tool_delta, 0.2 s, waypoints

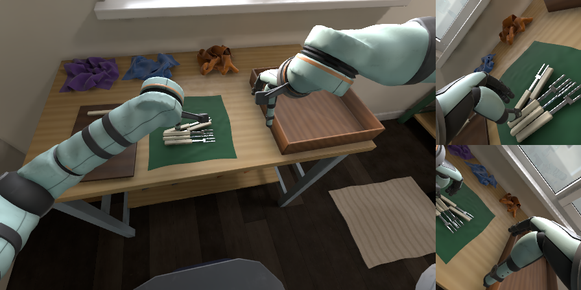R 116 318 313, 0 100 0, -18 0 98, 81, tips 13 -10 103, 18 89 104, 3 90 105. L -93 435 351, 0 100 0, 16 0 -99, 22, tips 12 -22 105, 17 -56 106, 3 -56 105. Base. Camera 488, 4 84 54, 100 -5 0

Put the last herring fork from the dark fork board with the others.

R500500500500500500500 L472485487500500500503t501502500i501498500m500497500 B500500500
